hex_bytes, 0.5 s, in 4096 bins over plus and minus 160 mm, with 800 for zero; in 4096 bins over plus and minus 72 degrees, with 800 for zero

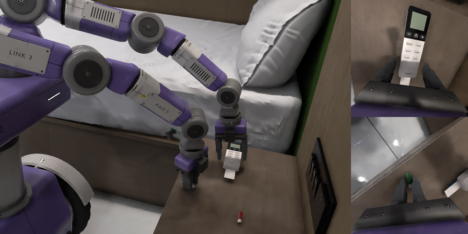R 100 606 825, 9 98 20, 60 -21 77, 18. L 240 583 959, 20 98 2, 95 -19 -23, 70. Camera 626, 4 43 90, 100 -9 0

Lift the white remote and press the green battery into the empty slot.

8017F683D800800800CE47FC7FF8AA7F88067F2416
